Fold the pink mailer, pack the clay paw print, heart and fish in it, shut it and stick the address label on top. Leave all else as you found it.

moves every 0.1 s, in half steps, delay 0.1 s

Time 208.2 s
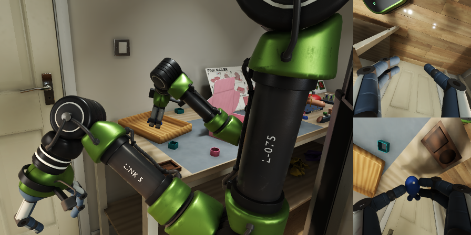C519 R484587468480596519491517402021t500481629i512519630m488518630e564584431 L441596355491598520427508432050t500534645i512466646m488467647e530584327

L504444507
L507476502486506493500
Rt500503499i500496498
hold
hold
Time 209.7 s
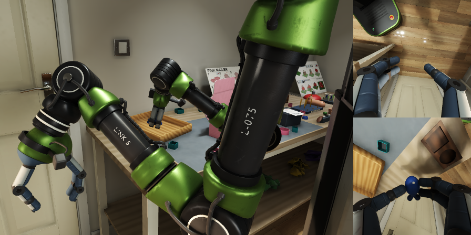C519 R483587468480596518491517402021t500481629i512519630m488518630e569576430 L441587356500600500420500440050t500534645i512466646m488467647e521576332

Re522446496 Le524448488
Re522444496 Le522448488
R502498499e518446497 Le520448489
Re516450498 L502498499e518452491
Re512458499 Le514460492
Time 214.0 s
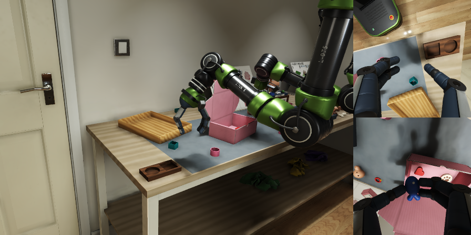C519 R600586548490596526453518413021t500481629i512519630m488518630e672559479 L518588461501600501403502475050t500534645i512466646m488467647e590559405

B491450471
B493459476
B496474485
B499490494
hold
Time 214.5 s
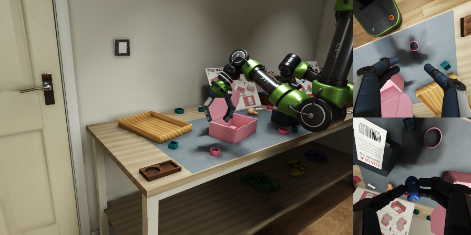C519 R635587569490596525445516418021t500481629i512519630m488518630e696559490 L545586489499600500401499484050t500534645i512466646m488467647e607559424

hold
hold
hold
L509496504
hold
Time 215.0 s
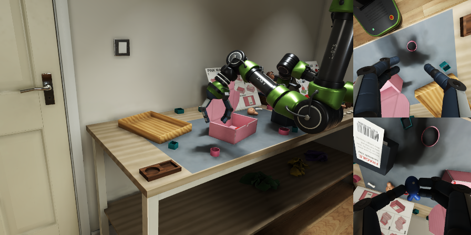C519 R632587567491596526445517418021t500481629i512519630m488518630e696559490 L542587488500600500401500484050t500534645i512466646m488467647e606559424

hold
hold
hold
hold
hold
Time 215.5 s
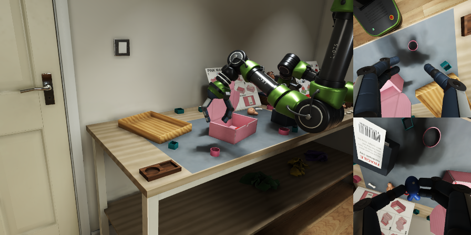C519 R633587568491596526445517418021t500481629i512519630m488518630e696559490 L543587489500600500401500484050t500534645i512466646m488467647e607559424

R497500497500498500500
R465508484497490497500
R428518469494478493500t500504498i500497499
R398526457489470490500
R385528449489466490500
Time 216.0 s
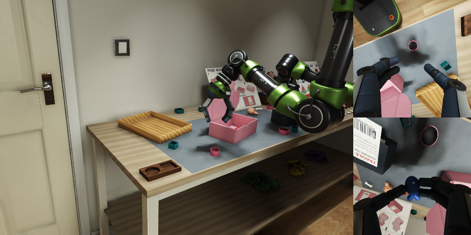C519 R629588566492597524449517416021t500481629i512519630m488518630e694559492 L543587489500600500401500484050t500534645i512466646m488467647e607559424

R381530448487464491500
R381530448487464491500
R381528448485464491500
R381528448485464491500
R381528448485464491500
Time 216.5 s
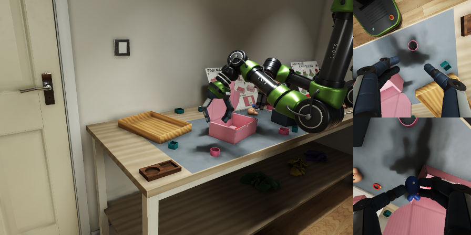C519 R605594556494599514472512405021t500481628i512519630m488518630e681558498 L543587489500600500401500484050t500534645i512466646m488467647e607559424

R381530448485464491500
R381528448483464492500
R388528451483468492500
R420518463488476495500
R457510478
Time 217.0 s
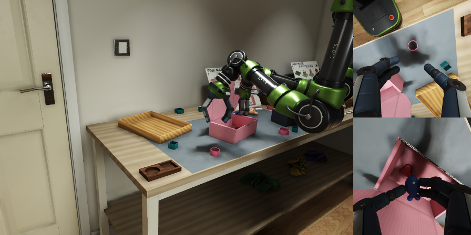C519 R581600546499600503497503400021t500481628i512519630m488518630e663554501 L543587489500600500401500484050t500534645i512466646m488467647e607559424

hold
hold
R502498499
hold
hold
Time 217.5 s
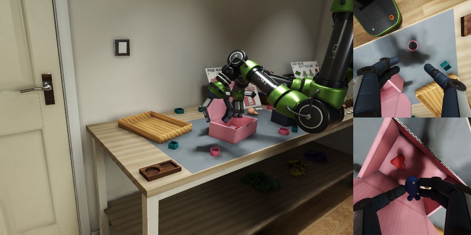C519 R576602543500600500502500400021t500481628i512519630m488518630e659553502 L543587488500600500401500484050t500534645i512466646m488467647e607559424

hold
hold
R502498501
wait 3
R501514498
R501530496
R503554495
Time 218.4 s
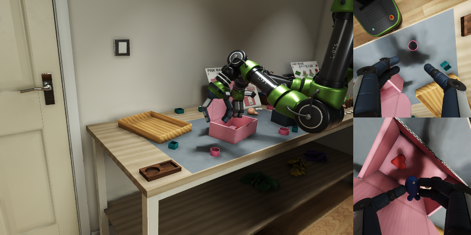C519 R576602544500600500502500400021t500481628i512519630m488518630e659553502 L543587489500600500401500484050t500534645i512466646m488467647e607559424

R503568495
R503578497
R502578499
R502564499
R502544499
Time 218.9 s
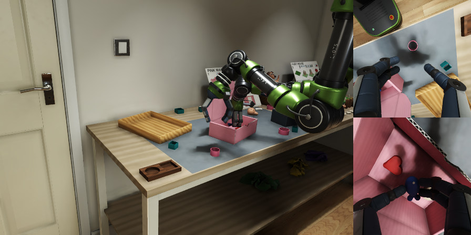C519 R576615543500600500502500400021t500481628i512519630m488518630e659553502 L543587489500600500401500484050t500534645i512466646m488467647e607559424

R502528499
R502522499
R502518499
R502518499
hold
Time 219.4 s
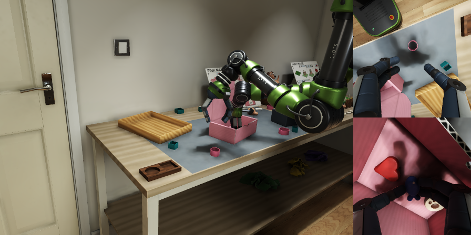C519 R576623543500600500502500400021t500481628i512519630m488518630e658552502 L543587489500600500401500484050t500534645i512466646m488467647e607559424

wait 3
Rt500502499i500497499
Rt500501500i500499500m500499500
Rt500499500i500501500m500501500
Rt500498500i500502500m500502500
Rt500497500i500504500m500504500
Rt500496500i500505500m500505500
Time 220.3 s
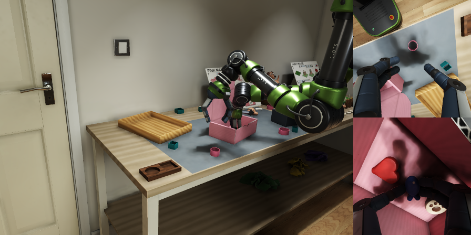C519 R576624543500600500502500400023t500480629i512520631m488519630e658552502 L543587489500600500401500484050t500534645i512466646m488467647e607559424

Rt500494500i500505500m500506500
Ri500504500m500505500
Rt500496501
hold
hold
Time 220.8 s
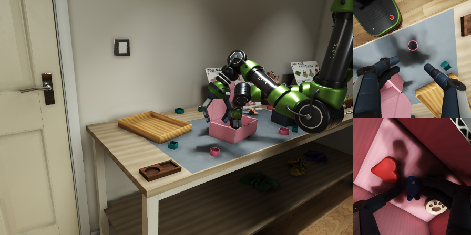C519 R576624543500600500502500400036t500473629i512527631m488526630e658552502 L543587489500600500401500484050t500534645i512466646m488467647e607559424

hold
Rt500498500
hold
R502498499
R502488499t500499501
R502472499
R502442499
R502412499t500501500
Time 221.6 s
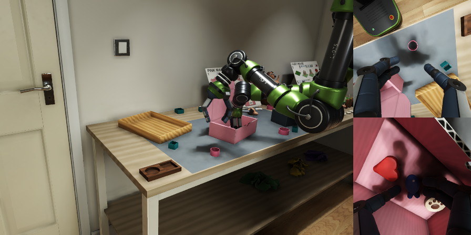C519 R575623543500600500502500400038t500471630i512527631m488527630e658552502 L543587489500600500401500484050t500534645i512466646m488467647e607559424

R502392499
R502388499
R504418499
R504452499
hold
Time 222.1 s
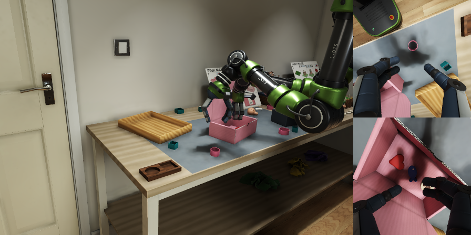C519 R576603543500600500502500400038t500472630i512527631m488527630e659553502 L543587489500600500401500484050t500534645i512466646m488467647e607559424

hold
hold
hold
R532498510497492505500 L495476536507518496500t500496500i500504500m500504500
R562494523494484508500t500503499i500498500m500498500 L490456573516538490500t500495500i500505500m500505500
R583464542489474513500t500503500 L484438604522554488500t500495500m500505500
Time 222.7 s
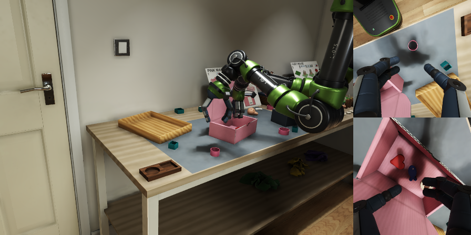C519 R576602543500600500503500400038t500472630i512527631m488527630e660553502 L543586489501600501401501486049t500533645i512467646m488467647e606559424

R586428560488466516500t500504498i500497499 L482432614526560489500t500495500i500505500m500505500
R583400571488462518500t500501500i500499500m500500501 L481428617529560490500t500496500i500505500m500505500
R576390575491460519500m500499500 L481428617529560492500t500499500i500500501m500501500
R548396574492464519500 L480428615529560492500t500495499i500503499m500504499
R519406574494466516500 L481432610530558494500t500499500i500502500m500501500
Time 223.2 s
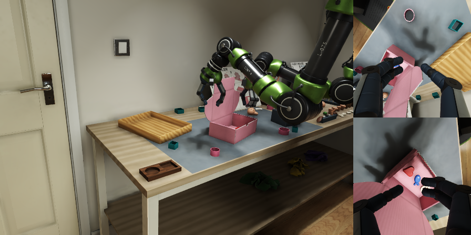C519 R592589554490599491525493403033t500475629i512525630m488525631e674557503 L539574512512598515403508525036t500527645i512473647m488474647e596556438

R496414573493470514500 L486448580524542496500t500496499i500504499m500503499
R486418574493470514500 Lt500493498i500506499m500506499
R484420572496472516500 Lt500501500i500500501m500500501
R481424571496472516500 Lt500503501i500499501m500499501
R470444568498476515500 Lm500497501
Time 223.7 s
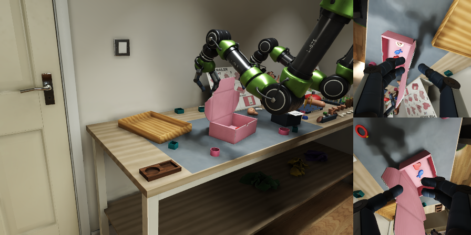C519 R592572569483597483546493412033t500475629i512525631m488524630e669554512 L537565527520595524414505550026t500521644i512478646m488478646e588553446

R461468564497478513500 Li500499500
R465486546
hold
hold
hold
